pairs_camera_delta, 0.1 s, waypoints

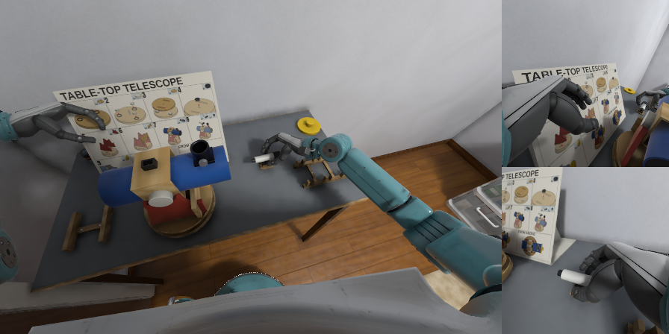R 59 -36 623, -65 54 53, -27 -82 51, 38, tips 15 20 124, 24 72 125, 6 73 125. L -408 -92 470, 80 39 46, -18 88 -44, 30, tips 15 -24 124, 24 -69 125, 6 -69 125. Base. Camera 549, 0 -56 -83

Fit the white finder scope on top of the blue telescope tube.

R: position x=+0 y=-1 z=+0 rotation rx=-0.7 ry=+0.1 rz=-0.1 grip=-11 thumb thumb_x=+0 thumb_y=+6 thumb_z=+0 index index_x=+0 index_y=-6 index_z=+0 middle middle_x=+0 middle_y=-6 middle_z=+0 | L: position x=+0 y=+0 z=+1 rotation rx=+0.4 ry=-0.1 rz=+0.4 grip=-1 thumb thumb_x=+0 thumb_y=+0 thumb_z=+0 index index_x=+0 index_y=+0 index_z=+0 middle middle_x=+0 middle_y=+0 middle_z=+0 | base forward=+0 left=+0 turn_left=+0.1
